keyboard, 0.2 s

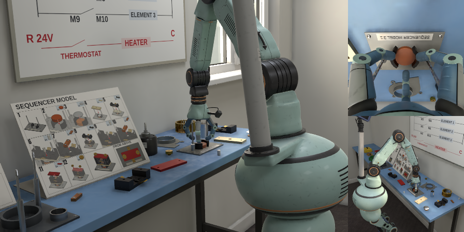R 84 412 1598, 0 100 0, -93 0 -37, 49, tips 0 -33 136, 27 16 133, -28 16 134. Base. Camera 445, -1 19 98, 100 4 0

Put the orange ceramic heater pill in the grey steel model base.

> r9 z6 thumb 0 -1 1
